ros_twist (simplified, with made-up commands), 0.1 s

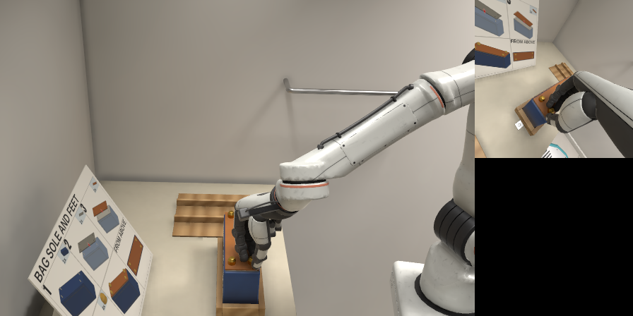R 522 95 141, 0 0 -100, 57 -82 0, 12, tips 21 49 176, 34 82 178, 9 83 177, -14 58 87, -30 57 78. Base. Camera 431 1059 862, 12 -89 -45, -99 -16 4

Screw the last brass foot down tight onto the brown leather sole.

twist: {linear: {x: -0.010, y: -0.004, z: -0.010}, angular: {x: -0.02, y: 0.00, z: 1.59}}
gripper: {position: 0.009}
thumb: {thumb_x: 0.000, thumb_y: 0.000, thumb_z: 0.000}
index: {index_x: 0.000, index_y: 0.000, index_z: 0.000}
middle: {middle_x: -0.008, middle_y: 0.055, middle_z: 0.007}
ring: {ring_x: 0.000, ring_y: 0.000, ring_z: 0.000}
little: {little_x: 0.000, little_y: 0.000, little_z: 0.000}
cmd_vel: {linear: {x: 0.000, y: 0.000}, angular: {z: 0.00}}
